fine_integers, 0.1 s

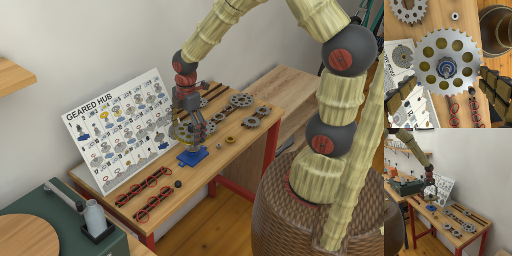R 491 -106 125, 0 0 -100, -90 44 0, 122. Base. Camera 55 821 919, 33 -73 -60, -91 -41 -1
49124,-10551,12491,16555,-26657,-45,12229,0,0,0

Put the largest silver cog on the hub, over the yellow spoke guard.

49146,-10581,11834,16567,-26636,-50,13200,4,-2,0
